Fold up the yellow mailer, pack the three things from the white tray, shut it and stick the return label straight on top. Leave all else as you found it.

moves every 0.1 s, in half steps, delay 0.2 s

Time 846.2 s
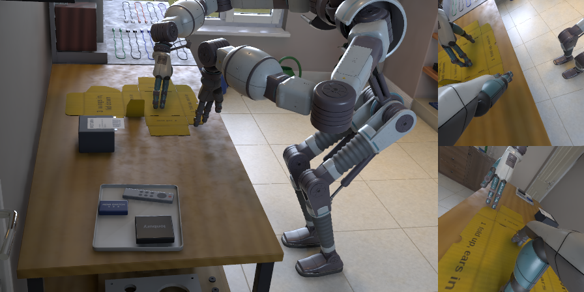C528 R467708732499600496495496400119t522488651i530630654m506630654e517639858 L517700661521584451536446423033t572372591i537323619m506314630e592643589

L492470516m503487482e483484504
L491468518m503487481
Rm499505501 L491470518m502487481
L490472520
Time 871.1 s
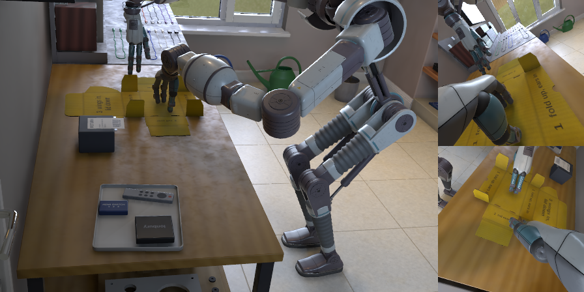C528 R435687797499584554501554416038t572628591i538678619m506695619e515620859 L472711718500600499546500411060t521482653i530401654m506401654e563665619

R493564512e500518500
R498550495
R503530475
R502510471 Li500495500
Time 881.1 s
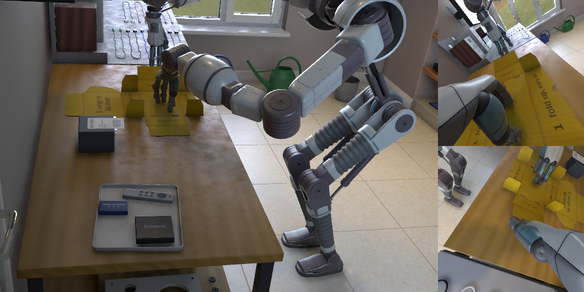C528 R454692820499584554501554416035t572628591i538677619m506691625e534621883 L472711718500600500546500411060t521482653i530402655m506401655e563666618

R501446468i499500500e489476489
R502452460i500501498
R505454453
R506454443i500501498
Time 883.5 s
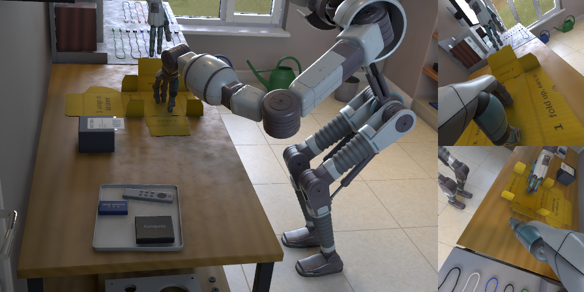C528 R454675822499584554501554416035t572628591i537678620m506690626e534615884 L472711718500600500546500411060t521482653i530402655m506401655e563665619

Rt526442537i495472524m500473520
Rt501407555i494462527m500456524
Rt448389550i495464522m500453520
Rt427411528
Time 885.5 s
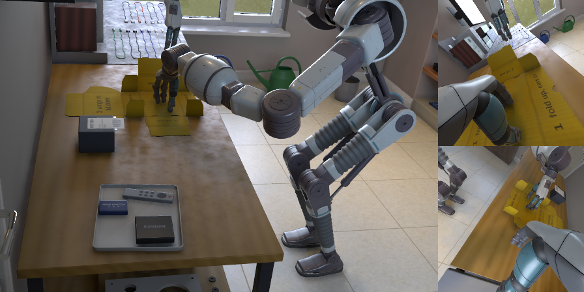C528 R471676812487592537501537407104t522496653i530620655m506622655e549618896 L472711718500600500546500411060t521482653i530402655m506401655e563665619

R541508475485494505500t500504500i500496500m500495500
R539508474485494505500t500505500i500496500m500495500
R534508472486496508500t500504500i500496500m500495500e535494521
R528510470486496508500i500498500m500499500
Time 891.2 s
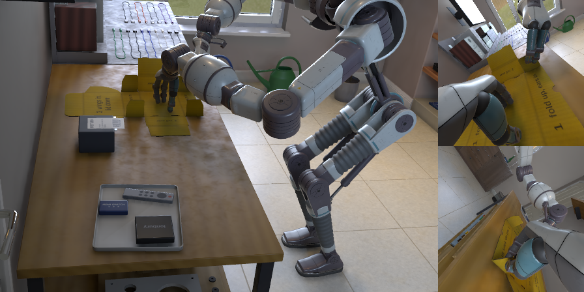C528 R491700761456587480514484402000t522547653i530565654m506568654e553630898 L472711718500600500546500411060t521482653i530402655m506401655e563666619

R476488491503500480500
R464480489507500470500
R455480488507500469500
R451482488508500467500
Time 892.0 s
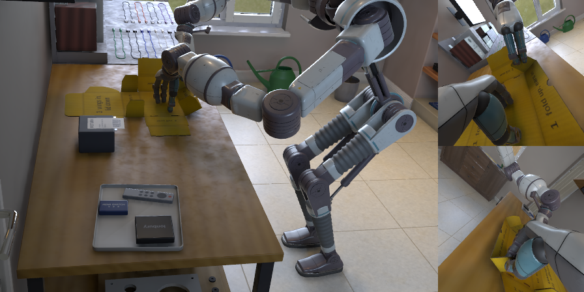C528 R481695759489598486510488401000t523547653i530565654m506569654e538629886 L472711718500600500547500412060t521482653i530402655m506401655e563665619

R447510489507500469500
R449516487507502469500
R451520488508502467500
R453526489508500467500
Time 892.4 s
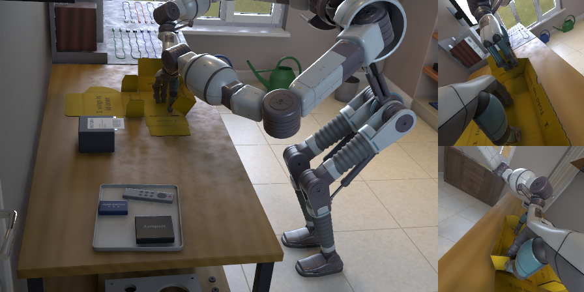C528 R473696757512599491507490401000t523547653i530565654m506569655e527631875 L472711718500600500547500412060t521482653i530402655m506401655e563665619

R457530490510500467500t499511496m500494497
R467528492507500475500t500506498i500497499m500497499
R481518495t500499500i500499500m500501500e483502472
Ri500501500
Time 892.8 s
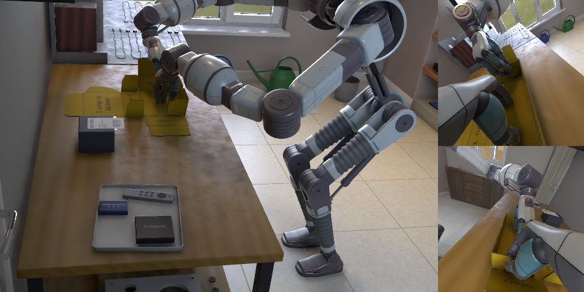C528 R466700755533594496506494400000t523547653i530565654m506569655e518635862 L472711718500600500547500412060t521482653i530402655m506401655e563665619

Rt500499500i500501500m500501500
Ri500501500m500501500
Rt500499500i500501500m500502500
Rt500495500i500506500m500506500
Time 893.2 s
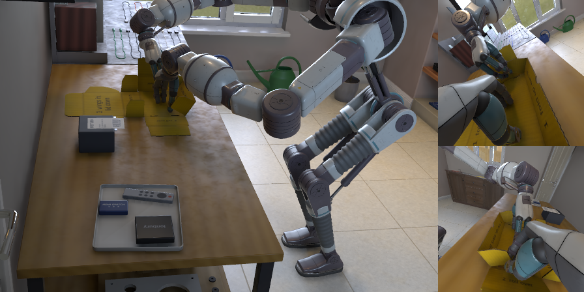C528 R466700755534594497506494400002t523545653i530567654m506570655e518634861 L472711718500600500547500412060t521482653i530402655m506401655e563665619

Rt499491500i500511500m500509500
Rt499491500i500512500m500509500
Ri500509500
hold
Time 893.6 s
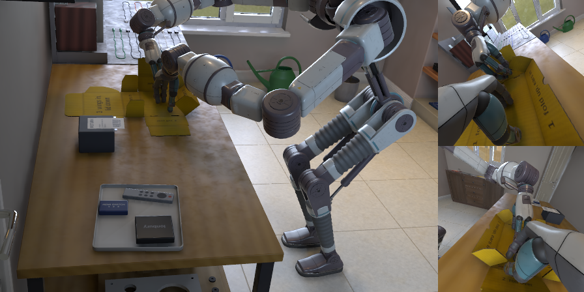C528 R466700755534594497506494400018t522538653i530576654m506578655e518634861 L472711718500600500547500411060t521482653i530402655m506401655e563665619

hold
hold
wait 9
R462484492499500502500t500498501i500502501m500502500
R429468484499500504500i500503501
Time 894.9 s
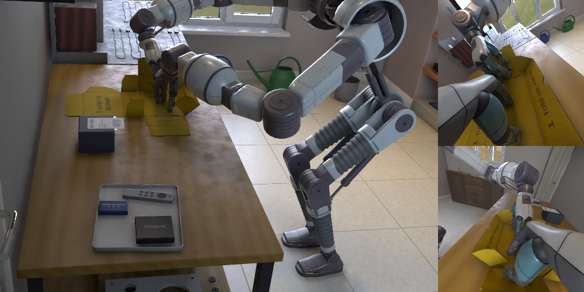C528 R466700755534594497506494400025t522535653i530580654m506581655e518634861 L472711718500600500547500411060t521482653i530402655m506401655e563665619

R404472477500500504500t500498500e462488435
R400492478501500503500e459494421
R395502478e458500407
R401510480t500502500i500498500m500498500e462504402
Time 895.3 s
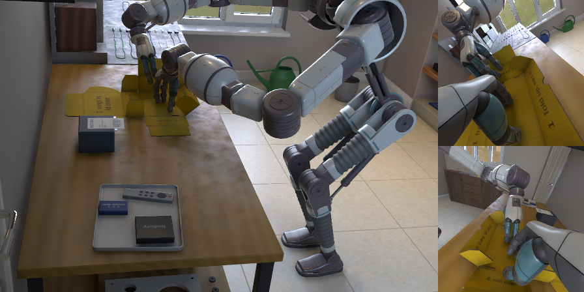C528 R452695752532595496506494400029t522533653i530583655m506583655e511633849 L472711718500600500547500412060t521482653i530402655m506401655e563665619

R427514484t500504499i500496499m500499499
R457516490t500501500i500497500m500499500
R475518497t500503500i500497500m500497500
R478516496t500502500i500498500m500499500
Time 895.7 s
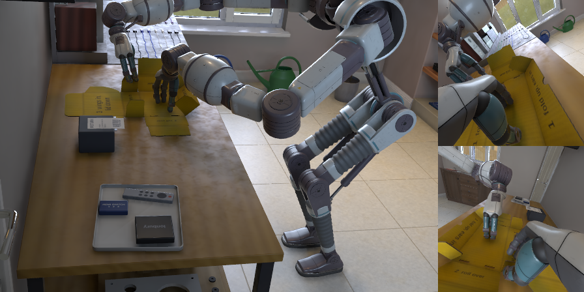C528 R435696749532595496506493400025t522535653i530580655m506581654e505634833 L472711718500600500546500411060t521482653i530402655m506401655e563665619

R476516495t500499500
R479516494t500502500i500497500m500497500
R486512497t499500500i500499500m499500500
Rt500505499i500496499m500499500
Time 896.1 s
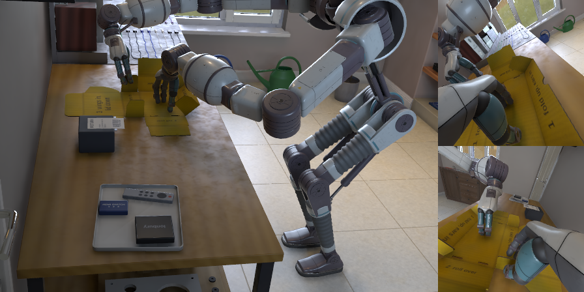C528 R431699748532595496506494400022t522536653i530578655m506580654e504636828 L472711718500600500547500411060t521482653i530402655m506401655e563665619

R496504499t500501500i500499500m500498500
Rt500503500i500497500m500496500
Ri500497500m500496500
Rt500503500i500495500m500495500
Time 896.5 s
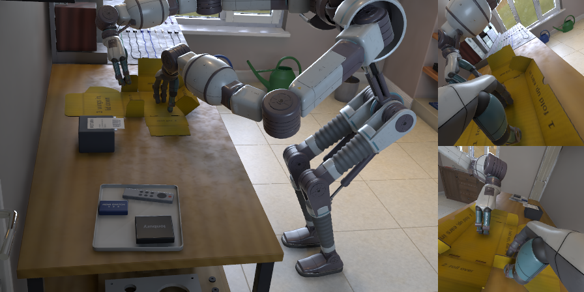C528 R430699748531595496506494400017t522539653i530575654m506578654e504636827 L472711718500600500547500411060t521482653i530402655m506401655e563665619

Rt500503500i500495500m500495500
Rt500503500i500496500m500495500
Rt500503500i500495500m500495500
Rt500503500i500495500m500495500
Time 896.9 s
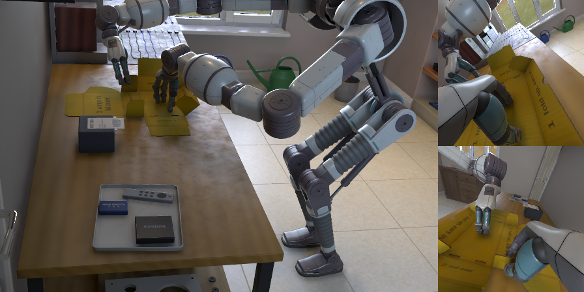C528 R430699748531595496506494400009t522542653i530570655m506572654e504636827 L472711718500600500547500411060t521482653i530402655m506401655e563665619

Rt500503500m500495500
Rt500499500i500499500m500499500
Rt500503499i500498499m500499499
Rt501508497i499495498m500498498
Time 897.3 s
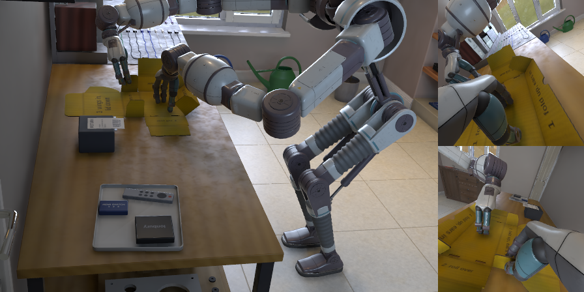C528 R430699748531595496506494400002t522544653i530565655m506568655e504636827 L472711718500600500547500411060t521482653i530402655m506401655e563665619

Rt501512497i499494497m500497498
Rt501510497
Ri500495498m500496498
Ri500494498
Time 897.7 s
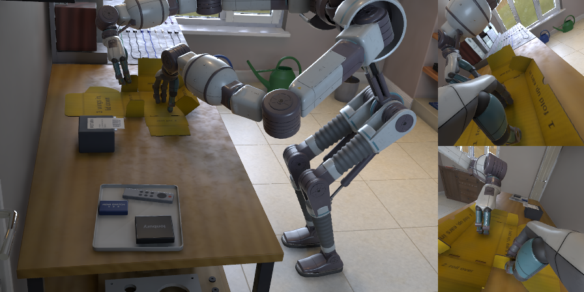C528 R430699748531595496506494400000t522546652i529564654m506568654e504636827 L472711718500600500547500411060t521482653i530402655m506401655e563665619

hold
R496502499
R503496499499500502500
R511490500
R518486503499500502500
R521488506499500502500
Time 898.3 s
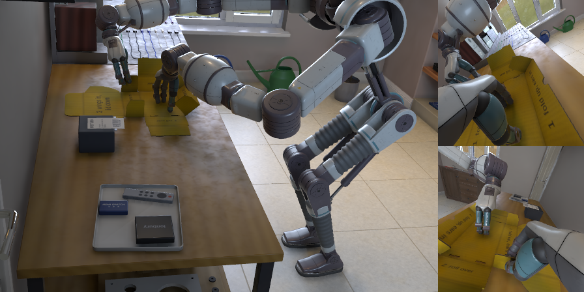C528 R431699748530595496506494400000t521546652i530564654m505568654e504635830 L472711718500600500546500411060t521482653i530402655m506401655e563665619

R521490506499500502500e511484540
R521492506499500502500e511486538
R514494503
R504498500
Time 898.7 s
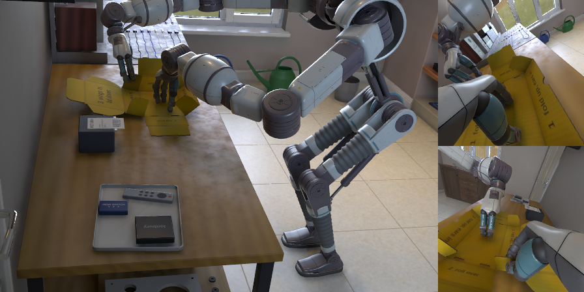C528 R436696749528596496506494400000t519546652i530564654m505567654e506633838 L472711718500600500546500411060t521482653i530402655m506401655e563665619

hold
hold
Rt504509498
R500502500499500502500t505513497i500492497m501495499
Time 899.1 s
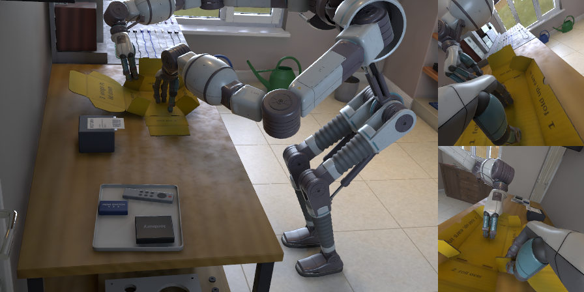C528 R437695749528596495506494400000t519546652i530564654m505567654e507633839 L472711718500600500546500411060t521482653i530402655m506401655e563665619

R509500503496500516500t506523491i499485493m501492496
R522498508493500530500t507531487i499479490m501489495
R530498511491500535500
R533500510490500537500t508531487i500478490m501488495
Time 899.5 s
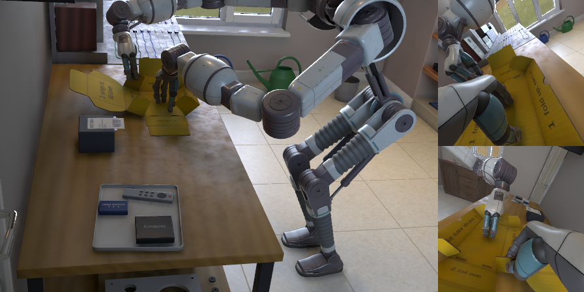C528 R439695749517598494507492401000t519547652i529564654m506567654e510633847 L472711718500600500546500411060t521482653i530402655m506401655e563665619

R531504507490500537500e546496583
R531508507490500539500t508531486m501488494e547496579
R531512507490500539500
R531514507490498537500
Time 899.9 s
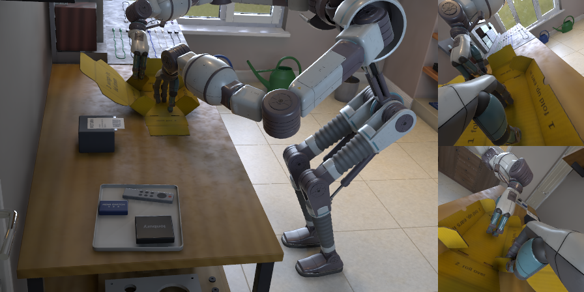C528 R444694751490599487509488401000t519547652i529563654m506566655e519632863 L472711718500600500546500411060t521482653i530402655m506401655e563665619

R530518507490498537500
R530520507490500537500
R530524507490500537500e545506551
R527528508490498537500e543506546
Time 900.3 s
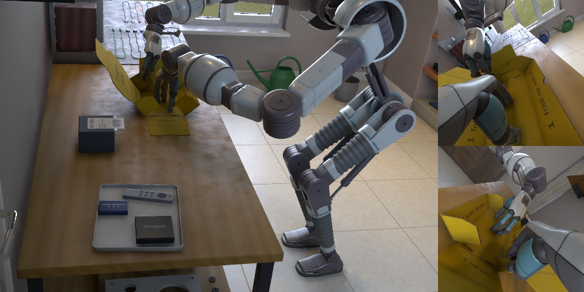C528 R449695752464591482513485402000t519547652i529563654m505566654e528633876 L472711718500600500546500411060t521482653i530402655m506401655e563666619

R525530507490498537500
R523532506491500535500
R516538504492500527500
R510542502496498516500t509531486
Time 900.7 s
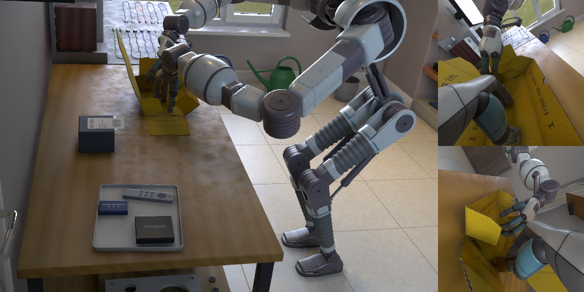C528 R454698753441577476517483403000t519547652i529563654m505566654e536635884 L472711718500600500546500411060t521482653i530402655m506401655e563666619

R502536501
R494530500500500500500
hold
Rt506531487
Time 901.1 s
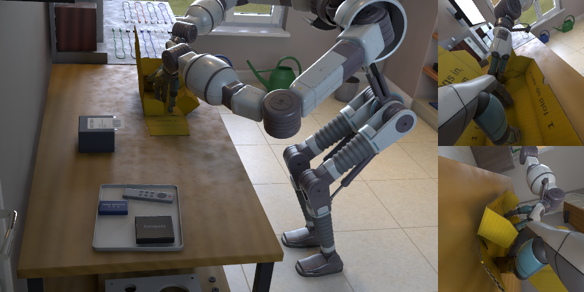C528 R456700753434571474519482404000t519548652i529563654m505566654e539637886 L472711718500600500546500411060t520482653i530401655m506401655e563666619

hold
L500526496i500501500
L499490497t501501500i500499500
L498446499t501502500
L499404502t501506500i500496500m500496500e487456489
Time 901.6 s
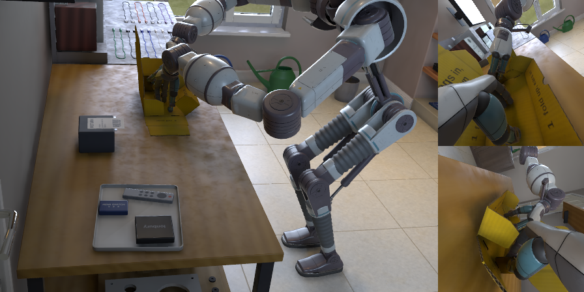C528 R456701753434571474519482404000t519548652i529563654m505566654e539637886 L473710718500600500546500411060t521481653i530401655m506401655e563666618

L508390501t500502500i500499500m500499500e486448486
R499514502 L515406495503496497500t500504500i500496500m500496500e496460483
L514432486510490491500t500501500i500499500m500499500e507476481
L509462476516484485500t500505500i500496500m500495500
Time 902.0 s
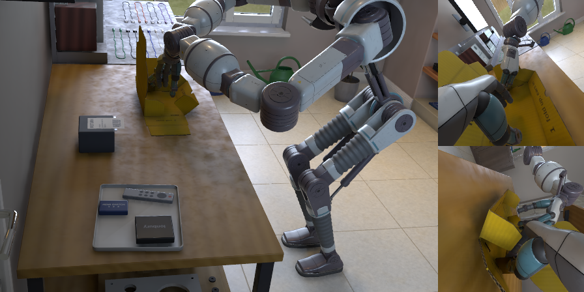C528 R455702753434571474519482404000t518548652i529563654m505566654e539637886 L474690718500600501547501412066t521485653i530399655m506399655e561657616

L507484470520480480500t500501500i500499500m500499500
L504498467521476478500t500504500i500496500m500496500
L501500468523476479500t500502500i500499500m500499500
L503502469523476479500t500505500i500495500m500495500
